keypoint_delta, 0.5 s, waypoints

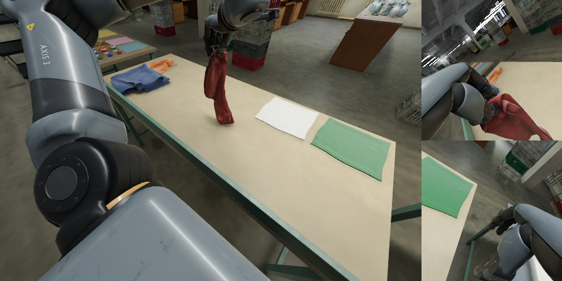R 583 311 75, 0 100 0, 84 0 54, 70, tips 17 4 123, 27 90 125, 6 90 124, -16 90 121. L 23 173 539, -13 94 32, 37 34 -86, 0, tips 17 -39 123, 24 -56 125, 6 -56 125, -13 -49 121. Base. Head 38 50. Camera 1311, 0 77 64, 100 0 0

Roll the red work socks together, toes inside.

R500500500496500498504500503t500500500i500501500m500500500r500500500 L551500432495500499493500498t506467483i498521491m500513494r500500500 B500500500
